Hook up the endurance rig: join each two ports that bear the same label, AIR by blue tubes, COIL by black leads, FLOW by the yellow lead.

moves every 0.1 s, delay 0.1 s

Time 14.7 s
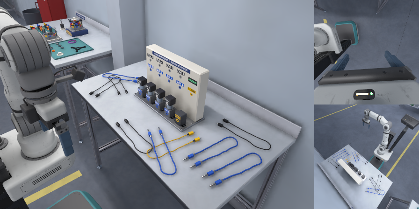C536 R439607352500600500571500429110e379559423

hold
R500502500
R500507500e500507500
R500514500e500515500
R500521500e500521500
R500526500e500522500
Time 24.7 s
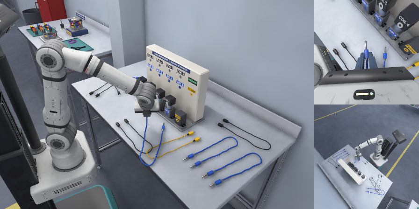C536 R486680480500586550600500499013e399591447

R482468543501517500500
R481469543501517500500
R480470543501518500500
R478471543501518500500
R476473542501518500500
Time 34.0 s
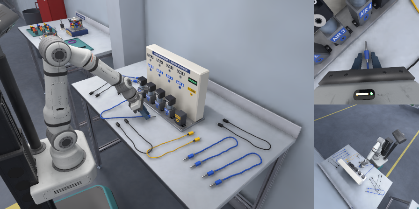C536 R487705500550587500498500400019e403592458

R501502499
hold
hold
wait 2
R501491499500499500500
R500480500500497500500
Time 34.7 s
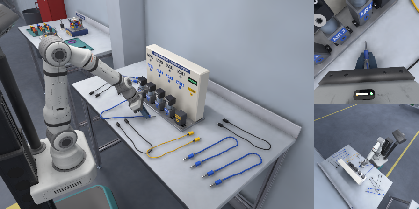C536 R487705500550587499498500400013e403592457

R498468502500494500500
R495462506500492500500
R490461512500490500500
R485463518500487500500
R484462525500483501500
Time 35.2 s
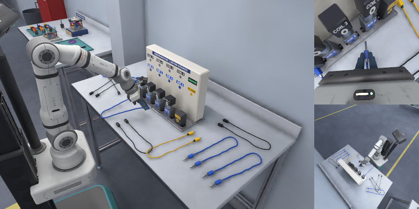C536 R485688503550587506512500401013e391591448

R487458530500480501500
R494457534500478501500
R502460534500478500500
R511468532500481500500
R517477528500484500500
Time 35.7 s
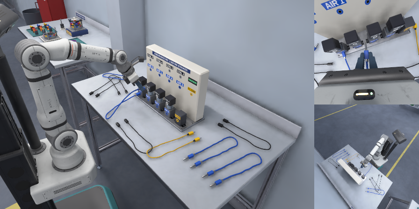C536 R481667519544587523546500411013e389591447

R520489526500488500500
R520499525501492500500
R518505524501495500500
R516506521500496500500
R510504514
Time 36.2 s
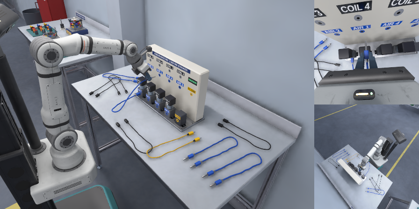C536 R491664532539587530561501420013e400592456

R506502508
R503500503
R502500502
hold
hold
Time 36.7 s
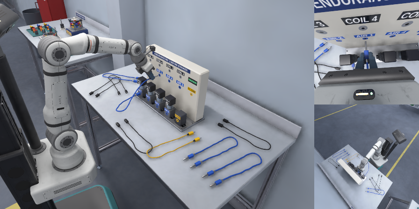C536 R493665536539587531562500421013e402592458

hold
hold
hold
R501500501501500499500
R503500502
R508499506
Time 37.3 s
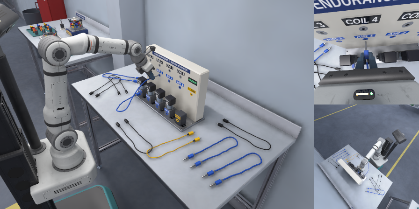C536 R494665536539587531562500421013e402592458

R513499510
R514500511
R512500509
R511500508
R511500509
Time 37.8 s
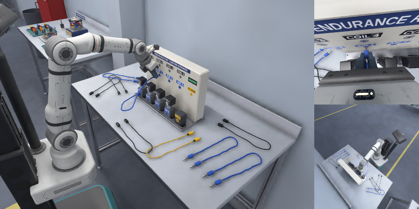C536 R499665540538587531562500421013e408594463

R513500511
R516500512
R515500511
R512500509
R511500509
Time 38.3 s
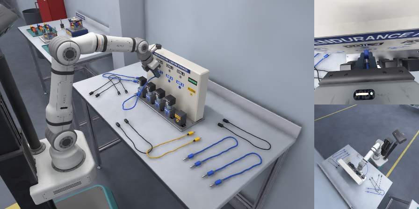C536 R501665542538588530562500421013e411595465

R510500508
R506500504
R500500500
R498500499
R497499498
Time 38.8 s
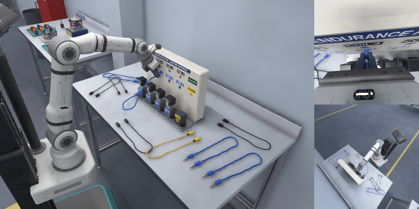C536 R501665542539587531562500421013e409594464

hold
hold
R499499499500500500500
hold
hold
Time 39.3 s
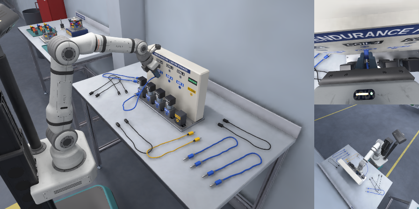C536 R501665542540586531562500421013e409594463

hold
R500499500
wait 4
R498499499500500500517
R497499498500500499500
hold
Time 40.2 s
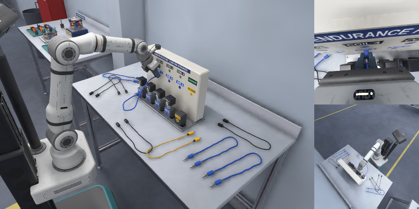C536 R501665542539586531562500421016e408594463

R498497498
R496490496500501500500
R491481493500502500500
R484476494500504500500
R480478500500507500500
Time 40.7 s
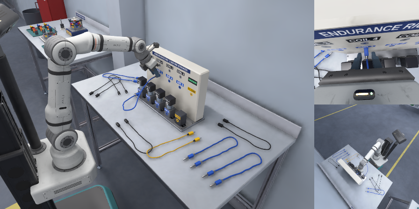C536 R498660539541586531560500420030e404592460

R476490513500510500500
R473503526500514500500
R469515539499518501500
R465519546500521501500
R463521549500523500500
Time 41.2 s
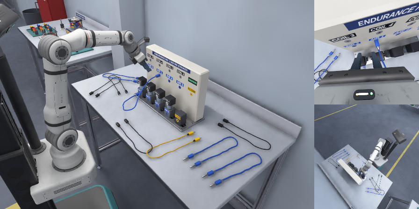C536 R485658549546586521543500410030e402593463

R463523550501525500500
R465526551501526500500
R467529551501526500500
R471532551500525500500
R476535549500525500500
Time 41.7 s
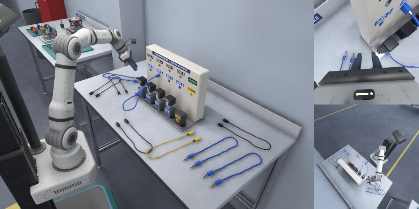C536 R465672577550586498495500400030e406605496

R484537543501523500500
R491534535501520500500
R497527524501514500500
R501520516500509500500
R502511507
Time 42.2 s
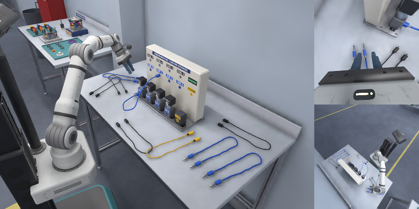C536 R459689596547586481461500408030e409624519

R502505502
R501500499501500500500
R501499499
hold
hold
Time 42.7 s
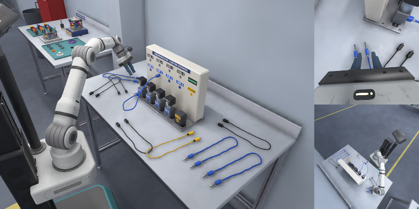C536 R459691597546586480459500409030e409625520

R502509498500497501500
R504518497500493501500
R506523497500491500500
R505521497500492500500
R504518498500495500500
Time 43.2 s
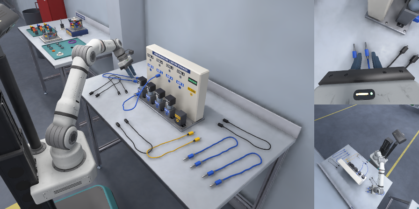C536 R461697596547587483466500406030e409624519

R503514499
R502512499500499500500
R501511499
R501507499
hold
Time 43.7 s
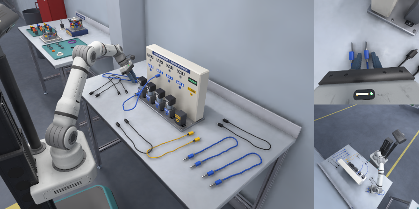C536 R463705595548587486471500404030e410624519

hold
R500500500500500500470
hold
hold
hold
R500500500
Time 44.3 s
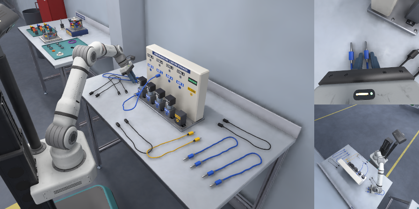C536 R463706595548587486471500404014e410624519

hold
hold
hold
R500490500
R500479499500498500500
R498465492500497500500
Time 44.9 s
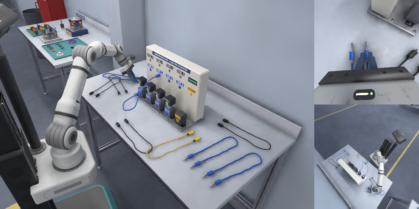C536 R463703595548587486471500404013e410624519

R496457484500496500500
R494456474500494500500
R493460466499493500500
R492462462499493500500
R491463461500494500500
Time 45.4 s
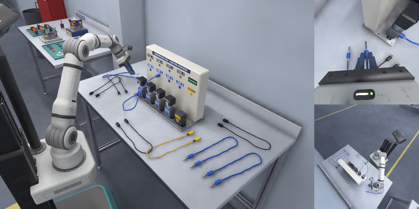C536 R460681582549587491483500401013e405607500

R491464460500493500500
R491465460499493500500
R492465460499493500500
R492465460500492500500
R492465459500492500500
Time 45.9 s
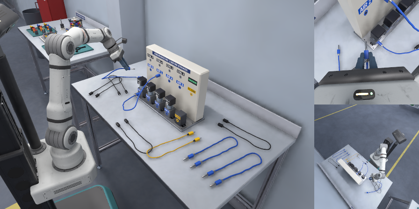C536 R455662561550586498496500400013e398595474

R491466459500491500500
R492468459499491500500
R493469458499490500500
R494470457500489500500
R494474456500488499500
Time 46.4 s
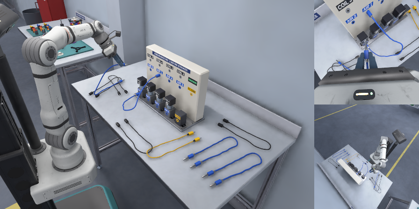C536 R451645539550586507514500401013e390591447

R497483458500487499500
R501496465500486500500
R506515479500486500500
R511532493500487500500
R514544505499489500500
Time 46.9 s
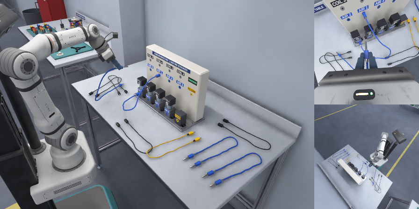C536 R453648524548585520538500408013e381592431

R515549511500492500500
R516550512500493499500
R516551509500493499500
R516551507500493500500
R516551506501493500500
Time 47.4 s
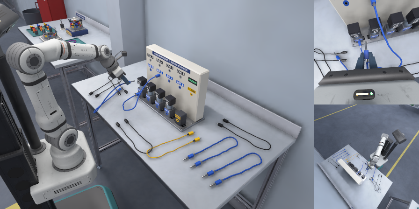C536 R461674529545585526550500414013e386591442

R517551505501493500500
R517549503500493500500
R518540496500494500500
R519529487500495500500
R519516481
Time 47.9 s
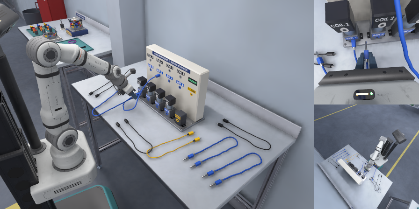C536 R471696528542585532560500420013e396591454

R517507480500498499500
R511502486
R506500492
R503500498
R502500500
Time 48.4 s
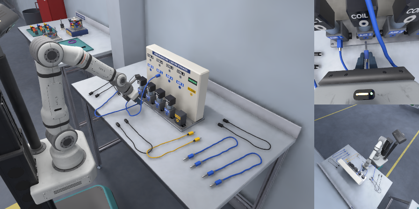C536 R476698522542585532561500421013e397591454

hold
hold
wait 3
R501499501
R503499502
R504500503
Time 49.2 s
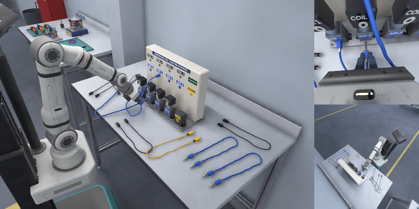C536 R477698523542585532561500421013e398591454

R505500504
R505499504
R504499503
R502500502
hold
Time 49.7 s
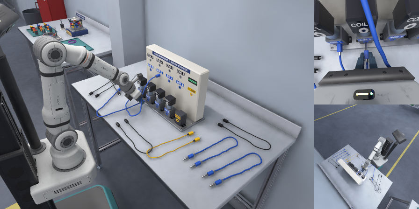C536 R479698525542585532561500421013e400592456

hold
hold
R502499501
R504499503
R507500505
R508500507
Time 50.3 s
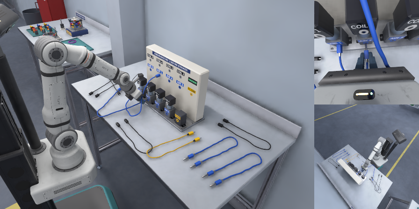C536 R480698525542585532561500421013e400592456

R509499507
R512499509501500500500
R512500510
R513500510
R516500512
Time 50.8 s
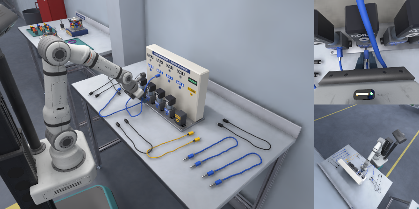C536 R482698527541586532561500421013e403592459

R517500513
R517499513
R515499512
hold
R512499510
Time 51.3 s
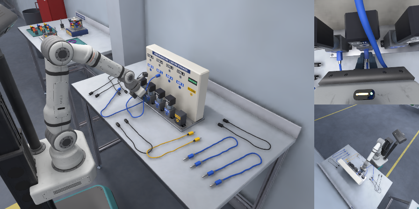C536 R484699528540586531561500421013e405593461

R507499506
R502499502
R500499501
R500499500
hold
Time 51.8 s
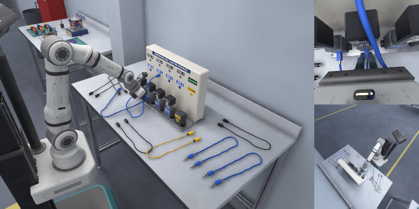C536 R484699528541585532561500421013e404593460

hold
R500498500500500500517
hold
R499498500
R498498499
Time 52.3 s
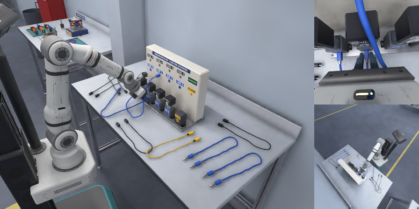C536 R484698528541585532561500421026e404592460

R495492496501499500500
R490483494501498500500
R482475496500496500500
R475474503499494500500
R466481518499490500500
